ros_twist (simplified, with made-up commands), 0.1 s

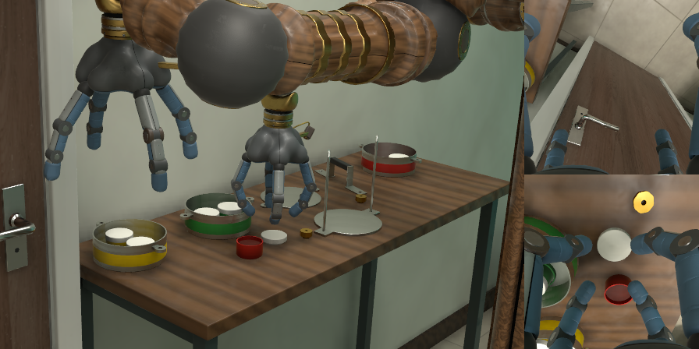R 536 -15 74, 1 1 -100, -70 71 0, 70, tips 0 -45 179, 44 -1 179, 0 45 179, -45 0 179. L 414 501 322, 0 0 -100, -96 29 0, 195, tips 0 110 179, 110 0 179, 0 -110 179, -110 0 179. Camera -506 1327 711, 59 -74 -32, -77 -63 4

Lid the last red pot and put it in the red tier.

right_twist: {linear: {x: -0.011, y: -0.011, z: -0.038}, angular: {x: 0.00, y: 0.00, z: 0.00}}
right_gripper: {position: 0.070}
right_thumb: {thumb_x: 0.000, thumb_y: 0.000, thumb_z: 0.000}
right_index: {index_x: 0.000, index_y: 0.000, index_z: 0.000}
right_middle: {middle_x: 0.000, middle_y: 0.000, middle_z: 0.000}
right_ring: {ring_x: 0.000, ring_y: 0.000, ring_z: 0.000}
left_twist: {linear: {x: 0.000, y: 0.005, z: -0.002}, angular: {x: 0.00, y: 0.00, z: 0.00}}
left_gripper: {position: 0.195}
left_thumb: {thumb_x: 0.000, thumb_y: 0.000, thumb_z: 0.000}
left_index: {index_x: 0.000, index_y: 0.000, index_z: 0.000}
left_middle: {middle_x: 0.000, middle_y: 0.000, middle_z: 0.000}
left_ring: {ring_x: 0.000, ring_y: 0.000, ring_z: 0.000}
